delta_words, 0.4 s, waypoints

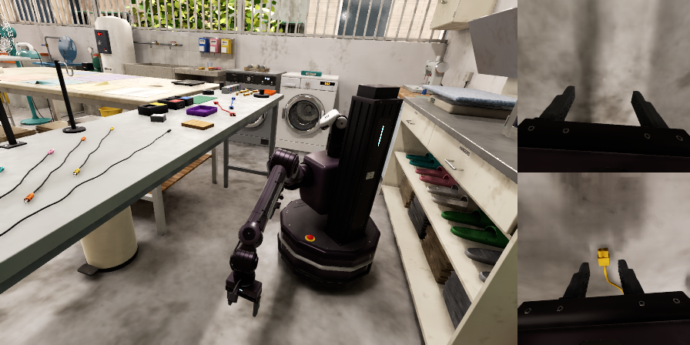R 117 1007 1449, -29 89 -35, 76 0 -65, 42. L -10 786 591, 0 100 0, -91 0 41, 84. Camera 1051, 2 43 90, 100 -6 0

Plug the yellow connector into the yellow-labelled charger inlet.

R left 14 down 30 near 17 close 6 L right 0
